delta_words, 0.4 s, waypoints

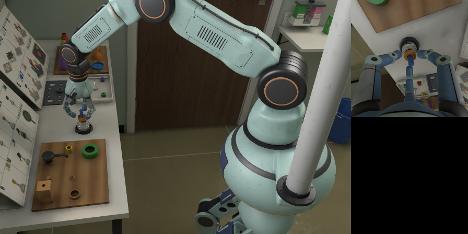R -266 752 919, 0 100 1, -82 -1 57, 40, tips 0 -28 147, 24 14 147, -24 14 147. Base. Camera 835, 6 63 78, 100 -10 0

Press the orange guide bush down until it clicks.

R down 1 close 39t500521495i478487492m522487492
